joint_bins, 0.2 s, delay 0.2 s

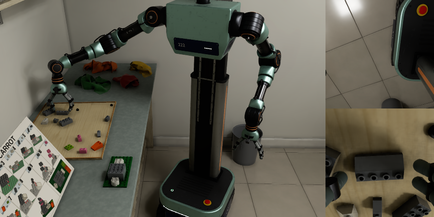R joints 8 59 54 67 -75 -146, 399 -675 844, 12 7 -99, -40 92 2, 78, tips 0 -48 146, 12 47 146, -12 47 146. L joints -52 13 102 10 -50 93, 65 299 639, 0 0 -100, 0 -100 0, 126, tips 0 75 145, 12 -74 147, -12 -74 147. Torso joints 766. Base. Camera 1492 533 1681, -77 -41 -49, -46 89 -2

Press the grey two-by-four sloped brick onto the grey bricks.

128 128 127 128 128 128 159 128 128 128 128 128 128 128 128 128 128 128 128 128 128 128 255 128 128 128 128 128 128 128 128 128 128 128 128 128
